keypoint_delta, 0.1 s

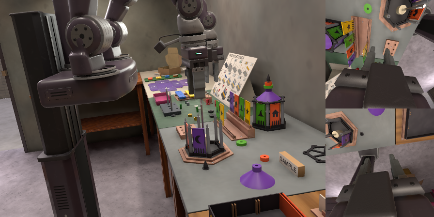R 74 179 760, 0 100 0, 15 0 -99, 52. L 172 218 1123, 0 100 -1, -99 0 -12, 26. Base. Camera 475, -3 27 96, 99 11 0

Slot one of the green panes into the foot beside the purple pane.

R501500500500501500500501500 L547511524501500502501500502 B500500500
